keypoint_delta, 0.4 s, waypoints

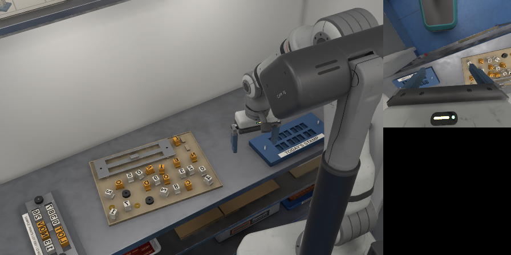R 145 926 912, 0 100 0, -97 0 -24, 110. Base. Camera 1159, -3 68 73, 100 4 0

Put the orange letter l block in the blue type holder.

R500500500 B556497638
